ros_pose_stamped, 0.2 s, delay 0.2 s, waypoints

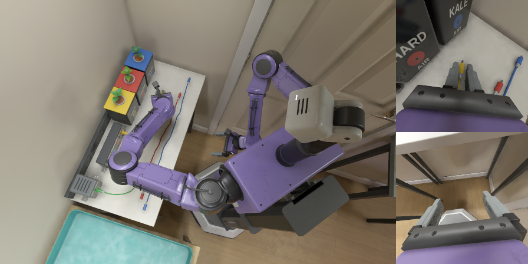R 263 27 818, 47 48 -74, 72 -70 0, 94. L 614 141 868, 68 -23 -69, -32 -95 0, 19. Base. Camera 70 362 1967, 24 -24 -94, -52 -85 8
right_pose: {position: {x: 0.2632, y: 0.0267, z: 0.8185}, orientation: {x: -0.859, y: -0.364, z: -0.332, w: 0.142}}
right_gripper: {position: 0.0940}
left_pose: {position: {x: 0.6144, y: 0.1412, z: 0.8684}, orientation: {x: 0.908, y: -0.148, z: 0.386, w: 0.064}}
left_gripper: {position: 0.0195}
base: {forward: 0.0000, left: 0.0000, turn_left: 0.000}

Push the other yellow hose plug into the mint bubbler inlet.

right_pose: {position: {x: 0.2640, y: 0.0271, z: 0.8189}, orientation: {x: -0.858, y: -0.367, z: -0.330, w: 0.145}}
left_pose: {position: {x: 0.6150, y: 0.1418, z: 0.8673}, orientation: {x: 0.910, y: -0.145, z: 0.384, w: 0.064}}
left_gripper: {position: 0.0005}
base: {forward: 0.0001, left: 0.0000, turn_left: 0.000}
